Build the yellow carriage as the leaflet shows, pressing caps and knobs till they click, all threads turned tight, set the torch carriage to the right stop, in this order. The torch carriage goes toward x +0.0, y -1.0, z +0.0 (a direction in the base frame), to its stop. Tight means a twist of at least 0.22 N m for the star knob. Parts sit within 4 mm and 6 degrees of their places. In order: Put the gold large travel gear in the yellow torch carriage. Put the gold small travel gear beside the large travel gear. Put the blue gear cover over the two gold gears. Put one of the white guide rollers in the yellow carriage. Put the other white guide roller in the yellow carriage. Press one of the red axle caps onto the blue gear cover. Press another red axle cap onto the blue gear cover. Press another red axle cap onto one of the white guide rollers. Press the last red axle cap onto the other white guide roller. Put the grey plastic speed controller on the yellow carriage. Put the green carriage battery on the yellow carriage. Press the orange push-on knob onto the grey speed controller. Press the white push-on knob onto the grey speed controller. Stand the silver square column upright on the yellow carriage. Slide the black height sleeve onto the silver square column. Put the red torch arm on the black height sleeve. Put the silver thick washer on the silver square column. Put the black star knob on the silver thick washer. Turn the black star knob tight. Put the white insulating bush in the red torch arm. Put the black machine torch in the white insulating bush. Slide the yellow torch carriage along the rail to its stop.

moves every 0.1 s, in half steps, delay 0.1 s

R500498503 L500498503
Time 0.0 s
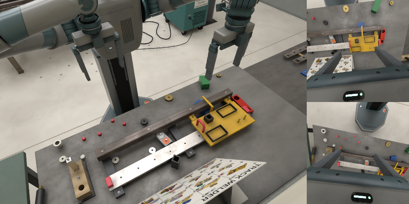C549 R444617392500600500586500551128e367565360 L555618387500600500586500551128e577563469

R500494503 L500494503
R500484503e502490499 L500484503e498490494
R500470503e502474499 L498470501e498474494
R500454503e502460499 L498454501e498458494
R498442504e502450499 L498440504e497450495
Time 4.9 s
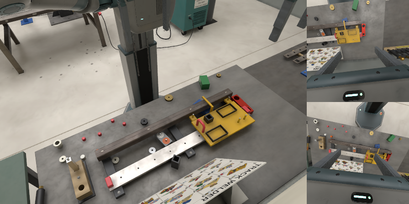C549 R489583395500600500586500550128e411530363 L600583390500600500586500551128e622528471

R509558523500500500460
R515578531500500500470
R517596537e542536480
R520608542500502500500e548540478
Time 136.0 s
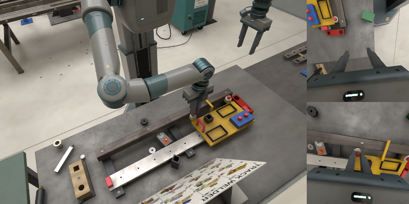C549 R537684390500600500588500547016e455616365 L607646460500600500452500588069e643573537

hold
hold
R498498501500502500500
R496500501
R494502502
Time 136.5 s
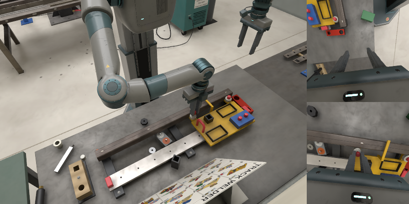C549 R537685390500600500588500547016e456616365 L608646460500600500452500588069e643573537

R493504500
R496504501
R496506501
R496508501
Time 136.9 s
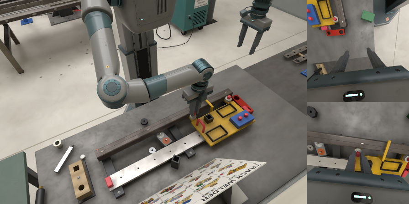C549 R536685390500600500589500546016e455617365 L608646460500600500452500588069e643573537

R497512502
R497514500
R498514501
R498512501
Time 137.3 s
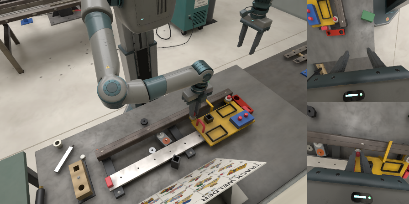C549 R536687390500600500589500546016e455618365 L608646460500600500452500588069e643573537

R498510501
R498514501
R498518501
R498516501
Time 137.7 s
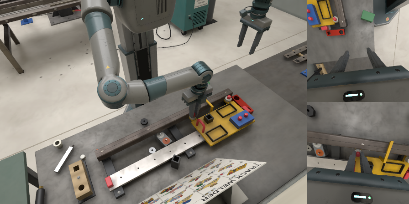C549 R536689390500600500589500546016e455618366 L607646460500600500452500588069e643573537

R498510501
R498498501
R498494501
R498492501
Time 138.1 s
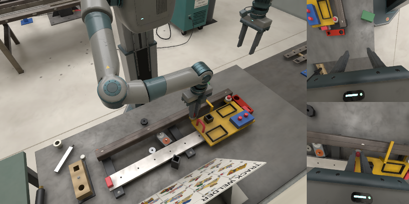C549 R536689390500600500589500546016e455618366 L608646460500600500452500588069e643573537

hold
hold
R498496501
R498498501500500500511
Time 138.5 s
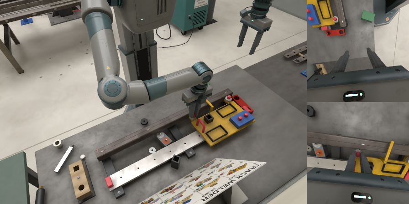C549 R536689390500600500589500546016e455618366 L608646460500600500452500588069e643573537

R498500501
hold
hold
R498498501 L496498498500500500497
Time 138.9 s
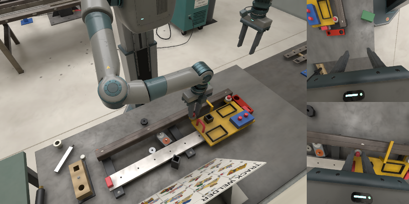C549 R536689390499600500589501546027e455618366 L608646460500600500452500588069e643573537

R497482500 L485502489500504500500
R496464501 L471508477498510501500e505498459
R480442497 L450516457498518504500
R460430492 L433522440498524504500
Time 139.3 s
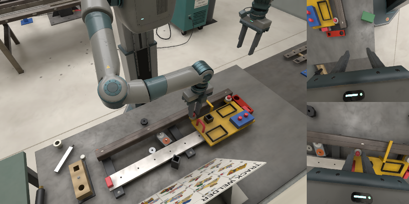C549 R537686390500600500589500546027e455617365 L606647458500600500454500589066e643573534

R431428483 L418526426499530506500
R405436477 L406532417499532506500
R388442474 L401534413497534507500
R383444473 L401534413497534507500
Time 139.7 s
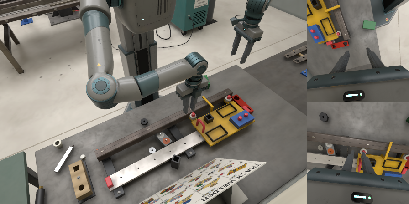C549 R525674386500600500589500546027e442610359 L592652444496600500471499596066e643577510

R383444473 L402534415497536507500e473526367
R383446473e380464495 L402534415497536507500e465526368
R383446473 L402534415497534507500e460526371
R383448473 L401534413497534507500
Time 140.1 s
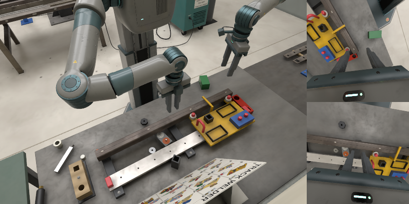C549 R505665381500600500589500546027e421603358 L575658430493600500492499600066e638581487

R381446472 L401534413499534508500
R381444472 L402534415499536508500
R383446473 L403534417499536508500
R384446475 L405534415499534506500e428526392
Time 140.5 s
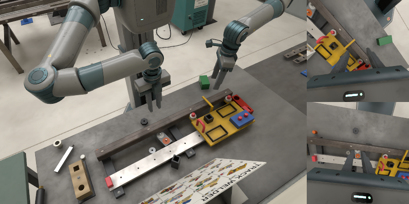C549 R485656376500600500589500546027e399595361 L559665414488599502513499599066e628587467

R385446474 L405534415499534506500
R385446474 L405534415499534506500
R392452476 L405534415500536507500
R402460479 L406534417500536507500
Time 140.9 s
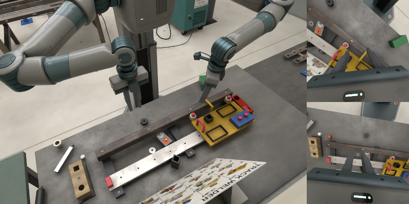C549 R468648372500600500589500546027e383588366 L545670401486599505531499595066e618590453

R429486487500500500500 L406534417500534507500
R455510493 L407534419500534507500
R479518498 L407534419502534506500e379526420
L409534418502534506500e372520424
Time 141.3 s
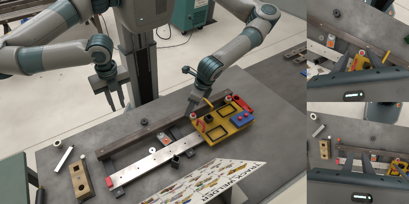C549 R453645368500600500589500546027e369584375 L526677385483598511552499585066e595597434

L409534418501534504500
L409534418501534504500
L415536423501534504500
L427536432501530504500
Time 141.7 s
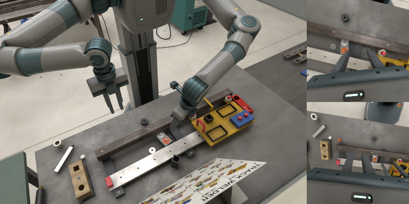C549 R453646368500600500589500546027e368584375 L512683372483597516567499575066e578600425

L449542456501522502500
L470540475498512501500
L491530491497506500500
L502514499497502500500
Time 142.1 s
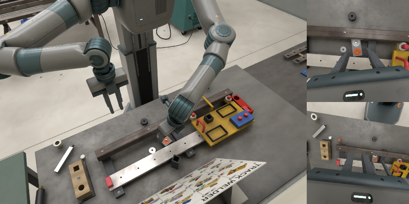C549 R452646368500600500589500546027e369584375 L501690362483596521577500564066e554605420

hold
hold
hold
hold
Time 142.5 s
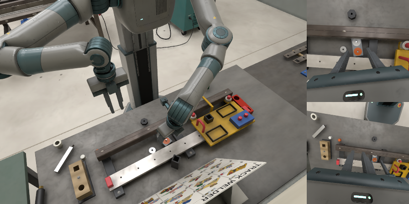C549 R453646368500600500589500546027e369584375 L502692362484597520578500563066e554605420

hold
R503496505
hold
hold
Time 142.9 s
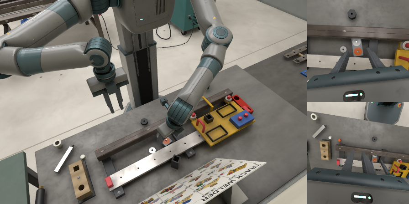C549 R453646368500600500589500546027e369584375 L502692362484597520577500563066e554605420

hold
hold
L496508508
L493522510
L489538515
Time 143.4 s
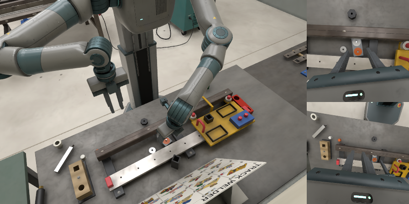C549 R453646368500600500589500546027e369584375 L501692362484597520577500563066e554605420

L489548515
L493546515
L494538512
L497524510500500500500
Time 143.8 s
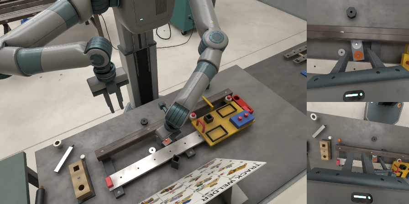C549 R453646368500600500589500546027e369584375 L500700364484597520577500563066e552610421

L497512507
hold
hold
hold
